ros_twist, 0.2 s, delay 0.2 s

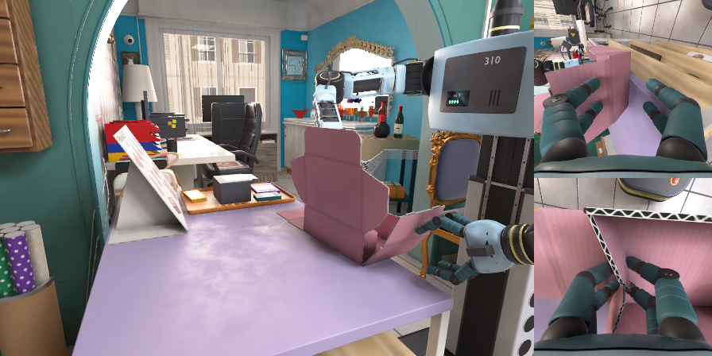R 447 -113 817, 0 0 -100, -20 98 0, 0, tips 18 -4 131, 19 10 131, -19 4 130, -19 -11 130. L 385 161 859, 13 -90 -43, -6 42 -90, 59, tips 19 38 131, 19 -38 131, -19 -38 131, -19 38 131. Base. Camera 880 558 1130, -34 -91 -23, -94 35 -1

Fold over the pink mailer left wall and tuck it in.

right_twist: {linear: {x: 0.000, y: 0.000, z: 0.000}, angular: {x: 0.00, y: 0.00, z: 0.00}}
right_gripper: {position: 0.000}
right_thumb: {thumb_x: 0.000, thumb_y: 0.000, thumb_z: 0.000}
right_index: {index_x: 0.000, index_y: 0.000, index_z: 0.000}
right_middle: {middle_x: 0.000, middle_y: 0.000, middle_z: 0.000}
right_ring: {ring_x: 0.000, ring_y: 0.000, ring_z: 0.000}
left_twist: {linear: {x: 0.007, y: -0.050, z: 0.017}, angular: {x: 0.00, y: 0.00, z: 0.00}}
left_gripper: {position: 0.060}
left_thumb: {thumb_x: 0.000, thumb_y: 0.000, thumb_z: 0.000}
left_index: {index_x: 0.000, index_y: -0.005, index_z: 0.005}
left_middle: {middle_x: 0.000, middle_y: 0.000, middle_z: 0.000}
left_ring: {ring_x: 0.000, ring_y: 0.000, ring_z: 0.000}
cmd_vel: {linear: {x: 0.000, y: 0.000}, angular: {z: 0.00}}
